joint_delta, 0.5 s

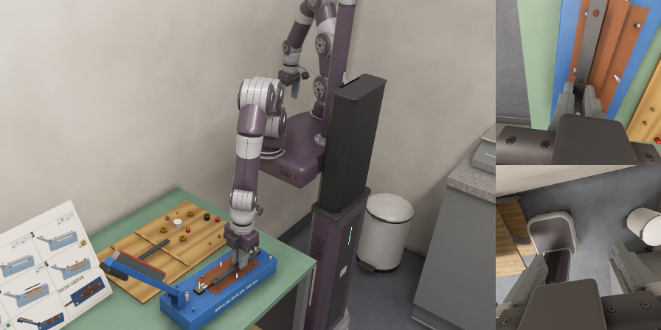R joints 20 10 6 137 0 27 -21, 302 -279 253, 0 0 -100, 0 -100 0, 94. L joints 117 37 21 108 2 15 -32, -98 498 105, 1 -1 -100, 100 -6 1, 16. Torso joints 780. Base. Camera -810 1409 1127, 52 -68 -51, -77 -63 5

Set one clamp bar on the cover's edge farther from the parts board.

R500500500500500499500500 L510508500491484499506497 B500500500
